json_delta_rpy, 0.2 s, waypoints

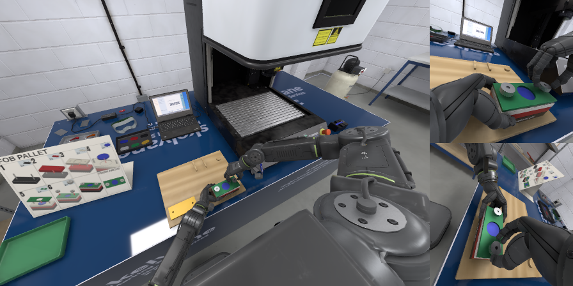R 394 -271 91, -4 -9 -99, 43 90 -10, 29, tips 12 18 104, 20 60 105, 6 59 105, -8 34 49, -19 34 44. L 389 -181 40, 0 -84 -55, -100 0 0, 52, tips 13 -8 105, 20 -73 105, 5 -73 105, -8 -36 47, -18 -35 43. Base. Head -26 47. Camera 125 -37 722, 61 -30 -73, -44 -90 0

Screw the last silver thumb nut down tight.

{"right": {"position": {"x": -4.4, "y": -0.1, "z": -2.2}, "rotation": {"roll": 0.6, "pitch": -0.1, "yaw": 32.3}, "grip": 0.37, "thumb": {"thumb_x": -0.2, "thumb_y": -0.3, "thumb_z": -0.1}, "index": {"index_x": 0.0, "index_y": -0.3, "index_z": 0.0}, "middle": {"middle_x": 0.0, "middle_y": 0.1, "middle_z": 0.0}, "ring": {"ring_x": 0.0, "ring_y": -0.5, "ring_z": 3.1}, "little": {"little_x": 1.0, "little_y": -2.0, "little_z": 2.6}}, "left": {"position": {"x": -0.6, "y": -0.6, "z": 0.6}, "rotation": {"roll": 0.0, "pitch": -0.2, "yaw": -0.1}, "grip": 0.46, "thumb": {"thumb_x": -0.5, "thumb_y": -11.5, "thumb_z": -1.0}, "index": {"index_x": 0.0, "index_y": 7.0, "index_z": 0.0}, "middle": {"middle_x": 1.0, "middle_y": 8.0, "middle_z": -1.0}, "ring": {"ring_x": 0.0, "ring_y": -0.1, "ring_z": -0.2}, "little": {"little_x": 0.2, "little_y": 0.0, "little_z": -0.1}}, "base": {"forward": 0.1, "left": 0.0, "turn_left": 0.0}}
